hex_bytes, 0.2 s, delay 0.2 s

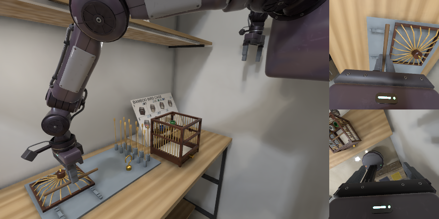R 460 -42 907, 0 100 0, 86 0 51, 110. L -294 381 464, 6 99 8, -78 0 63, 9. Base. Camera 487, 1 27 96, 100 -4 0

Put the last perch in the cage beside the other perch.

8068038038008008000007FE804800800800800F2C800800800
